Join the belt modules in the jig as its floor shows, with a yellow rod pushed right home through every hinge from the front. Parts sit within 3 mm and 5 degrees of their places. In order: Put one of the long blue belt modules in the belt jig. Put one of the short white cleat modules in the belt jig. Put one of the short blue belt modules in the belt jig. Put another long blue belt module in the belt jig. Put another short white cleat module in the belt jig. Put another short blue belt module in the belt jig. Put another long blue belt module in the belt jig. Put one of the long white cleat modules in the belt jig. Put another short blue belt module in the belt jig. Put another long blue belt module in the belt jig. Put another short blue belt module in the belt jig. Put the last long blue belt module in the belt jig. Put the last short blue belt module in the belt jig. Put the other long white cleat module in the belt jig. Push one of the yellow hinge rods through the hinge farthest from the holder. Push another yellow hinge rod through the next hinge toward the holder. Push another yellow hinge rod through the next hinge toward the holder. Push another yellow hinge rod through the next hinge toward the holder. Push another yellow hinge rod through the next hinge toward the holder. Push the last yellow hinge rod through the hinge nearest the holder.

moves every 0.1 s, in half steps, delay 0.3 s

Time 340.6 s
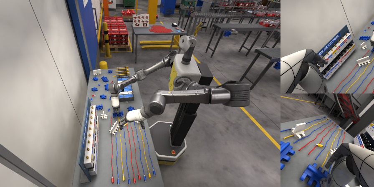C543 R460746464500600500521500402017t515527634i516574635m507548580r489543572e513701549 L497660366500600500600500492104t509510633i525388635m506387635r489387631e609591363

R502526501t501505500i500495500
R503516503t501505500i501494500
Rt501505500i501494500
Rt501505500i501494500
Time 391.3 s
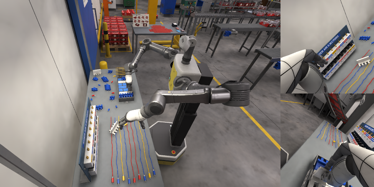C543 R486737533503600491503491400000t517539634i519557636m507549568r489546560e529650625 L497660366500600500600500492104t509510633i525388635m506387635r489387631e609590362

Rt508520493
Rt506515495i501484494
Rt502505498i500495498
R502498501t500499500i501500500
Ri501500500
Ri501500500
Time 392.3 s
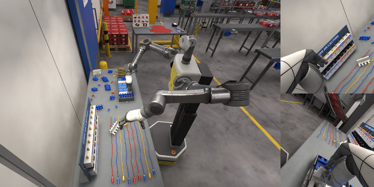C543 R486737533502600491503491400001t516537634i519559637m507549568r489546560e529650625 L497660366500600500600500492104t509510633i525388635m506387635r489387631e609591362

R504440499t498490500i498512499m500500505r500499506
R504448501t499494500m500500503r500499506
R502468501t500498500m500500502r500498505
R501488502t500501500i499500500m500500502
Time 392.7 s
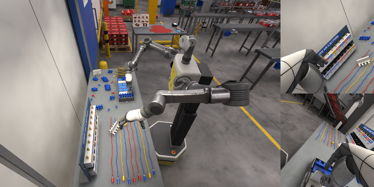C543 R486728533502600491503491400016t515528634i517572636m507548573r489545566e531646626 L497660366500600500600500492104t509510633i525388635m506387635r489387631e609590362

Rt500502500m500500502r500499502
Rm500500502r500500501
Rm500500502 B500500501
Rm500500502 B500501507
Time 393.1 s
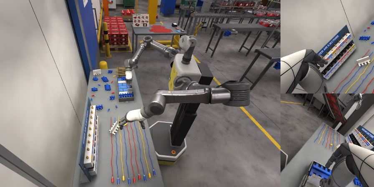C543 R486724533502600491503491400019t515526634i516574635m507548576r489543571e531644627 L497660366500600500600500492104t509510633i525388635m506387635r489387631e609591362

Rm500500502 B501502518
Rm500500502 B501504532
Rm500500502 B501506545
B502507556
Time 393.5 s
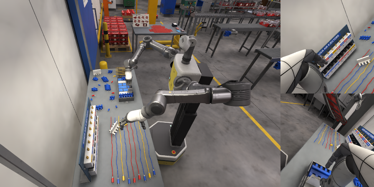C543 R485724530503600491505491401018t515527634i516574635m507547578r489543571e528644625 L500660364500600500600500494104t509510633i525388635m506387635r489387631e612590362

B502508565
B502509571
B502509575
B502509576
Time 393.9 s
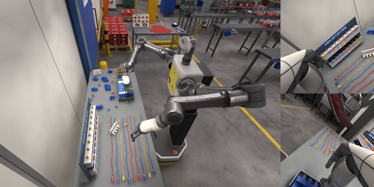C543 R480724507504600491521491403018t515527634i516574635m507547580r489543571e507644607 L521660345500600500600500510104t509510633i525388635m506387635r489387631e632590361

B502509576
B502509572
B502508565
B501507556
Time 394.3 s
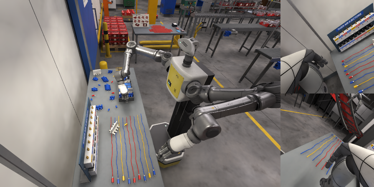C543 R479724474506600493542491410018t515527634i516574635m507547580r489543571e483644577 L555660325500600500595500532104t509510633i525388635m506387635r489387631e659591366

B501506546
B501504534
B501502520
hold
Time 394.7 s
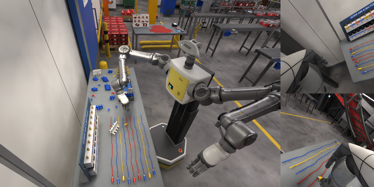C543 R483724448507600494557491418018t515527634i516574635m507547580r489543571e470644551 L584661315499600500588500548104t509510633i525388635m506387635r489387631e680591373

hold
hold
hold
hold
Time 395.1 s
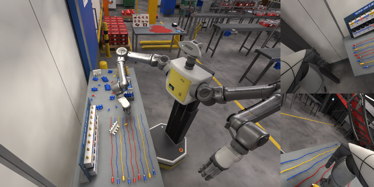C543 R484724443507600494560491420018t515527634i516574635m507547580r489543571e467644546 L590660314500600500586500551104t509510633i525388635m506387635r489387631e683590375

R486502518500508500500
R469504537500518500500
R451508557501526502500
R440510570501532502500
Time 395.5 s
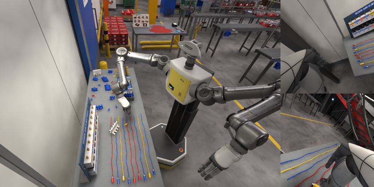C543 R483725445507600494558491419018t515527634i516574635m507547580r489543571e468644547 L590661313500600500586500551104t509510633i525388635m506387635r489387631e683591375

R435512575502536501500e528480565
R433512576502536501500e528480559
R433512574501536502500e530482556
R433512574501536502500
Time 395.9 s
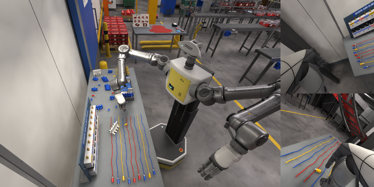C543 R471727458505600494538492408018t515527634i516574635m507547580r489543571e473641561 L590660314500600500586500551104t509510633i525388635m506387635r489387631e683591375

R433512574502536501500
R433512574502536501500
R433512576502538501500
R433512574502538501500
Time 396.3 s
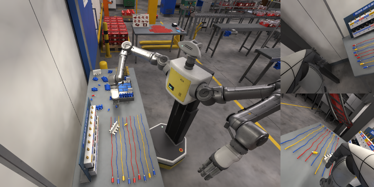C543 R457730473503600493513493401017t515527634i516574635m507547580r489543571e479638572 L590660314500600500586500551104t509510633i525388635m506387635r489387631e683591375

R433512574502536501500e516492521
R435512573502536501500e515490519
R433510574502536501500e512490513
R435512573502536501500
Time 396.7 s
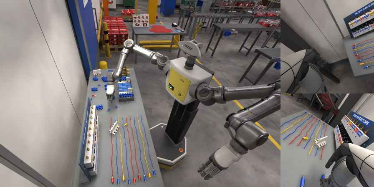C543 R442733489501600494485495401017t515527634i516574635m507547580r489543571e484637579 L590660314500600500586500551104t509510633i525388635m506387635r489387631e683591375

R433510574502536501500
R433512574502538501500
R433512574502536501500
R433512574502536499500
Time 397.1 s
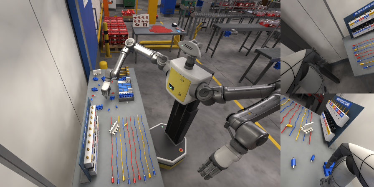C543 R427736505500600496459496409017t515527634i516574635m507547580r489543571e487636582 L590660314500600500586500551104t509510633i525388635m506387635r489387631e683591375

R432510572502536499500
R432512572502536501500
R431512574502536501500e491512490
R431512574502538501500e486516485
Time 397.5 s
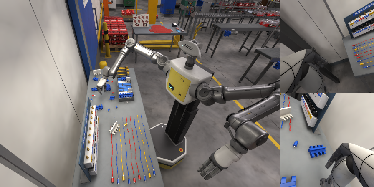C543 R413738521500600497436498423017t515527634i516574635m507547580r489543571e487637583 L590660314500600500586500551104t509510633i525388635m506387635r489387631e683591375

R431510574502538499500
R432512572502536499500
R434512571502536501500
R439514566502532501500
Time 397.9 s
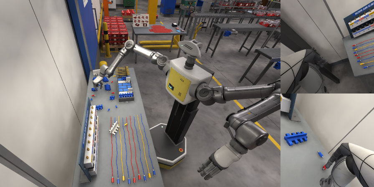C543 R398741536500600498418499443017t515527634i516574635m507547580r489543571e485640580 L590660314500600500586500551104t509510633i525388635m506387635r489387631e683591375

R451516550502524499500
R469518531502516499500
R485510514502508501500
hold
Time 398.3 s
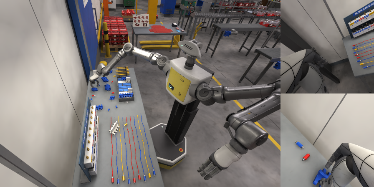C543 R386745550501600499407500463017t515527634i516574635m507547580r489543571e481647576 L590660314500600500586500551104t509510633i525388635m506387635r489387631e683591375

hold
hold
hold
hold
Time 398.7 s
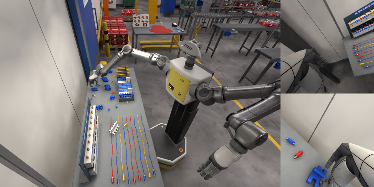C543 R384746552500600500406500467017t515527634i516574635m507547580r489543571e481649575 L590660314500600500586500551104t509510633i525388635m506387635r489387631e683590375

R501498498
R503498495
hold
hold
R502496499
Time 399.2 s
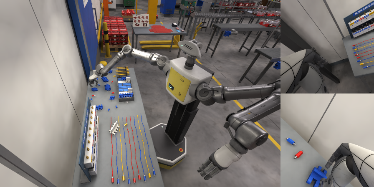C543 R383746552500600500406500467017t515527634i516574635m507547580r489543571e480649574 L590660314500600500586500551104t509510633i525388635m506387635r489387631e683591375

hold
hold
R504498499e506518509
Re513534519
Re516540521
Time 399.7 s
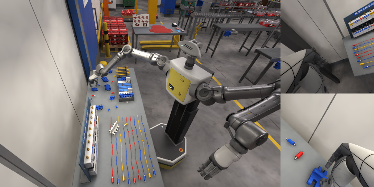C543 R383746551500600500406500467017t515527634i516574635m507547580r489543571e480649574 L590660314500600500586500551104t509510633i525388635m506387635r489387631e683591375

R502498501e512540515
Re516540514
Re518546514
Re515548510
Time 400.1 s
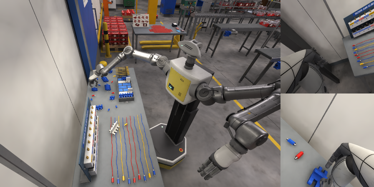C543 R384746551500600500406500467017t515527634i516574635m507547580r489543571e484656578 L590660314500600500586500551104t509510633i525388635m506387635r489387631e683590375

Re514550507
Re516552504
Re512556499
Re515556496
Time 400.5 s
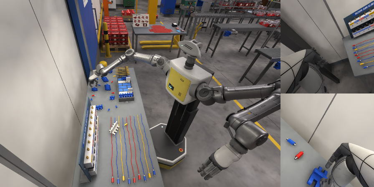C543 R384746551500600500406500466017t515527634i516574635m507547580r489543571e487665581 L590660314500600500586500551104t509510633i525388635m506387635r489387631e683591375

Re514560490
R500496500e514564484
Re513564478
Re509562473
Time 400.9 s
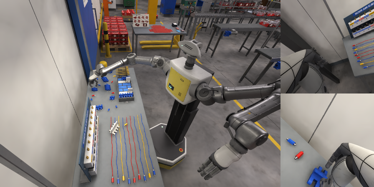C543 R384746551500600500406500466017t515527634i516574635m507547580r489543571e491677581 L590660314500600500586500551104t509510633i525388635m506387635r489387631e683590375

Re507562465
Re506560459
R502498501502502499500e503550458
R502498501e500530471
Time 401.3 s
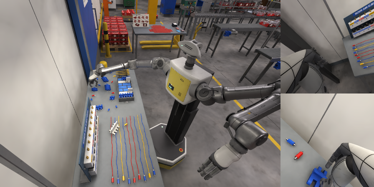C543 R384746551500600499406500466017t515527634i516574635m507547580r489543571e493690576 L590660314500600500586500551104t509510633i525388635m506387635r489387631e683591375

hold
hold
hold
R501512498t500502500i500497500
